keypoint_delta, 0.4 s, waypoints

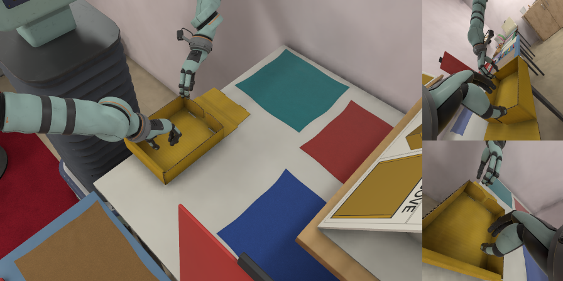R -129 703 495, 1 100 2, 87 -2 49, 25, tips 13 21 104, 18 59 106, 3 58 105. L -74 687 664, -11 92 -38, 25 39 88, 42, tips 13 -12 105, 18 -67 105, 3 -67 106. Base. Camera 780, -1 81 58, 100 1 0

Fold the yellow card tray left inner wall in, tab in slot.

R509520516498500501510499497t500500500i500500500m500500500 L521509545502498486516492486t500500500i500500500 B500500500
